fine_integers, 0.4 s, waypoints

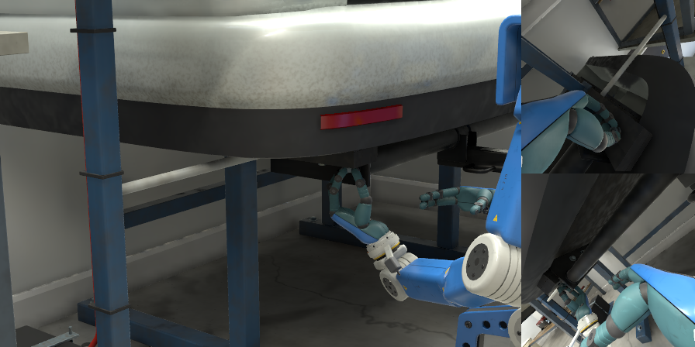R 346 47 97, 12 99 0, 99 -12 0, 96, tips 15 -12 123, 21 106 124, 4 106 125. L 450 245 185, -1 1 100, -97 -25 -1, 6, tips 17 -36 124, 23 -58 125, 7 -58 125. Base. Camera -427 1580 547, 62 -75 -22, -78 -63 -2
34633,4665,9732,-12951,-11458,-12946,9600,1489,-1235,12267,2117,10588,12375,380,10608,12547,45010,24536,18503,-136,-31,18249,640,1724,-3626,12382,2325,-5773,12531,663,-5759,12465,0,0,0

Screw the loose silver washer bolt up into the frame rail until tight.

34628,4646,9750,-12943,-11443,-12953,9600,1488,-1235,12267,2118,10632,12479,380,10608,12547,45105,24647,18596,-125,76,28276,0,1496,-4351,12130,2245,-5423,12359,601,-5496,12309,4,14,4
